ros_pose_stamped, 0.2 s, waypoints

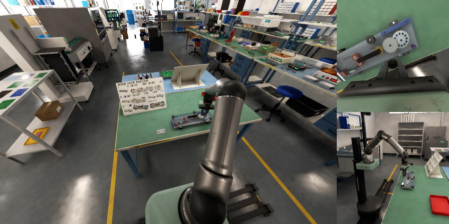R 585 -293 914, 0 0 -100, -32 -95 0, 24. Base. Camera 12 132 1566, 70 -16 -70, -22 -98 0
pose: {position: {x: 0.5850, y: -0.2934, z: 0.9140}, orientation: {x: 0.987, y: -0.161, z: 0.002, w: 0.002}}
gripper: {position: 0.0245}
base: {forward: 0.0000, left: 0.0000, turn_left: 0.000}

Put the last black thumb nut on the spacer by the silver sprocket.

pose: {position: {x: 0.5828, y: -0.3170, z: 0.8996}, orientation: {x: 0.992, y: -0.125, z: 0.004, w: 0.001}}
gripper: {position: 0.0002}
base: {forward: 0.0000, left: -0.0001, turn_left: 0.000}
